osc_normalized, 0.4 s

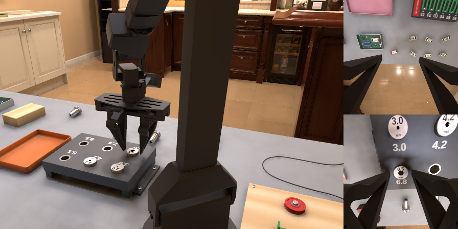R 268 -283 57, 0 0 -100, 0 100 0, 38. L 397 470 238, 1 -2 -100, 1 100 -2, 66. Camera -205 -539 370, 86 31 -41, 34 -94 1

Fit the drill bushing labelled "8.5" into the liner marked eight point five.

[0.001, -0.001, -0.027, 0.000, 0.000, 0.000, -0.15, 0.000, 0.000, 0.000, 0.000, 0.000, 0.000, -1.00]
